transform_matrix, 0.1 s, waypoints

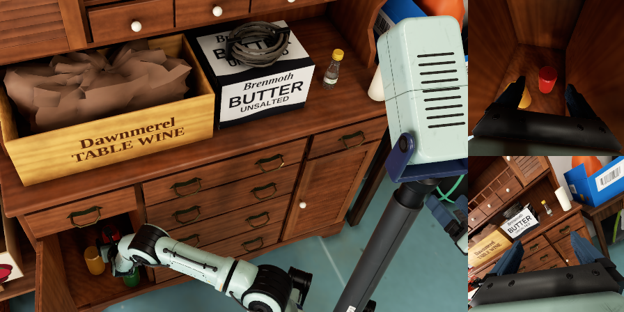R 207 -131 855, 71 69 -14, 61 -70 -37, 94. L 73 755 191, 52 59 -62, 71 -70 -7, 80. Camera -551 139 1763, 58 19 -79, 39 -92 7
right matrix: 0.353 0.606 0.712 0.207 -0.182 -0.702 0.688 -0.131 0.918 -0.373 -0.138 0.855; gripper: 0.094
left matrix: 0.474 0.711 0.519 0.073 0.404 -0.699 0.590 0.755 0.783 -0.070 -0.618 0.191; gripper: 0.080

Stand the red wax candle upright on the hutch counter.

right matrix: 0.353 0.606 0.713 0.207 -0.181 -0.703 0.688 -0.131 0.918 -0.372 -0.138 0.856
left matrix: 0.372 0.801 0.469 0.096 0.491 -0.599 0.632 0.777 0.787 -0.005 -0.616 0.179
